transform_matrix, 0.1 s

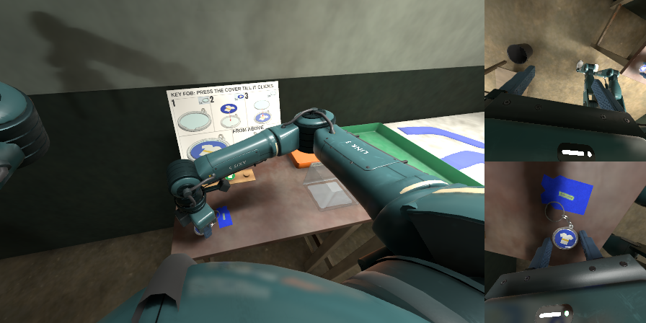R 351 8 13, 1 0 -100, -92 -40 0, 53. L 353 456 301, 0 0 -100, 0 -100 0, 110. Base. Head -20 43. Camera 107 -28 468, 69 -25 -68, -34 -94 0
right matrix: 0.402 -0.916 0.006 0.351 -0.916 -0.402 -0.001 0.008 0.004 -0.005 -1.000 0.013; gripper: 0.053
left matrix: 1.000 -0.001 0.000 0.353 -0.001 -1.000 0.001 0.456 0.000 -0.001 -1.000 0.301; gripper: 0.110
base: 0.000 0.000 0.000
head: -0.350 0.749

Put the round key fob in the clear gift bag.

right matrix: 0.402 -0.915 0.006 0.351 -0.915 -0.402 -0.001 0.008 0.004 -0.005 -1.000 0.013; gripper: 0.044
